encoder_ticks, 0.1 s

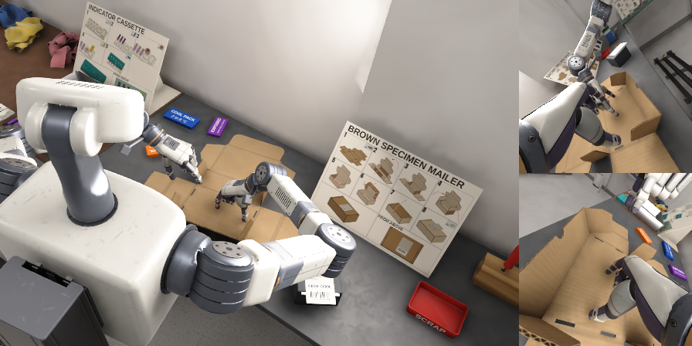R joints 55 29 -78 79 93 -55 -46, 506 -37 16, -12 2 -99, 9 100 1, 57, tips 16 -4 124, 15 93 126, 6 44 69, -10 41 61, -21 40 56. L joints 48 48 -61 103 103 -55 -54, 473 96 138, 2 -26 -97, -2 97 -26, 55, tips 15 1 124, 15 -94 125, 6 -44 75, -10 -40 66, -21 -39 60. Torso joints 768. Base. Camera -289 -400 1134, 64 23 -73, 39 -92 6
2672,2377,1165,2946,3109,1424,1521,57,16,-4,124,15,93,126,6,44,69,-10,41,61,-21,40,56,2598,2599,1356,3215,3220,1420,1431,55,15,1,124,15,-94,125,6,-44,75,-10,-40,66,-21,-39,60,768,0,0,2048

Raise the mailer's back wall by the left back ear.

2662,2370,1161,2925,3112,1426,1505,42,15,6,125,15,87,126,6,44,68,-10,41,61,-21,40,56,2705,2514,1314,3055,3192,1333,1437,54,15,0,124,15,-94,125,6,-44,74,-10,-40,66,-21,-40,60,766,0,0,2048
